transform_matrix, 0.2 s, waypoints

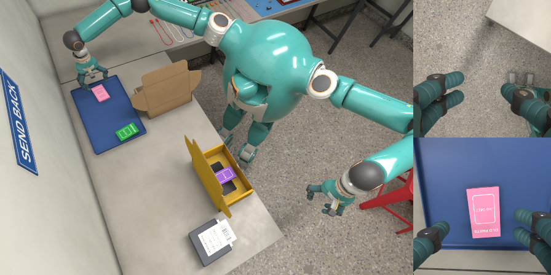R 462 -607 102, 0 -1 -100, 94 -33 0, 70, tips 0 -45 146, 12 42 147, -12 42 147. L 393 432 191, 6 0 -100, -1 -100 0, 40, tips 0 29 145, 12 -28 147, -12 -28 146. Base. Camera 782 209 956, -41 -25 -88, -59 81 5
right matrix: 0.330 0.944 -0.002 0.462 0.944 -0.330 -0.009 -0.607 -0.009 0.001 -1.000 0.102; gripper: 0.070; thumb: 0.000 -0.045 0.146; index: 0.012 0.042 0.147; middle: -0.012 0.042 0.147
left matrix: 0.998 -0.007 0.057 0.393 -0.007 -1.000 0.001 0.432 0.056 -0.002 -0.998 0.191; gripper: 0.040; thumb: 0.000 0.029 0.145; index: 0.012 -0.028 0.147; middle: -0.012 -0.028 0.146
base: 0.000 0.000 0.000

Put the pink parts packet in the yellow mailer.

right matrix: 0.314 0.949 -0.002 0.461 0.949 -0.314 -0.009 -0.614 -0.009 0.001 -1.000 0.086; gripper: 0.068; thumb: 0.000 -0.043 0.146; index: 0.012 0.043 0.147; middle: -0.012 0.043 0.147
